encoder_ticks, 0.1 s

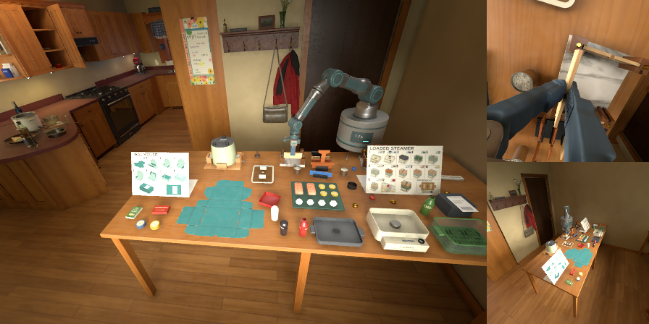R joints 47 61 81 -2 38 -147, 461 -471 885, -2 -1 -100, -98 -20 2, 5. Torso joints 318. Base. Camera 1851 -239 1730, -76 -36 -55, -38 92 -7
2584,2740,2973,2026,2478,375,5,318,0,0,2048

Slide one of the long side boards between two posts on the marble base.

2584,2749,2969,2026,2474,375,0,318,0,0,2048
